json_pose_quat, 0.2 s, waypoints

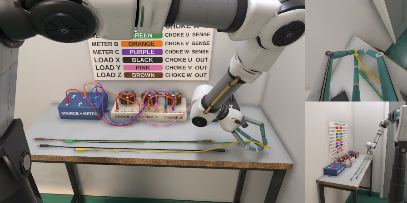R 220 -758 43, -16 -74 -65, 14 64 -76, 6, tips 0 -12 199, 7 4 199, -7 4 200. Base. Camera -383 -293 616, 86 -10 -50, -14 -99 -3
{"arm": {"position": [0.220, -0.758, 0.043], "rotation": [0.042, -0.098, -0.904, 0.414], "gripper": 0.006, "thumb": [0.000, -0.012, 0.199], "index": [0.007, 0.004, 0.199], "middle": [-0.007, 0.004, 0.200]}, "base": [0.000, 0.000, 0.000]}

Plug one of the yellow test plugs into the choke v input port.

{"arm": {"position": [0.240, -0.729, 0.077], "rotation": [0.061, -0.155, -0.913, 0.372], "gripper": 0.000, "thumb": [0.000, 0.000, 0.195], "index": [-0.008, -0.005, 0.193], "middle": [0.009, -0.005, 0.192]}}
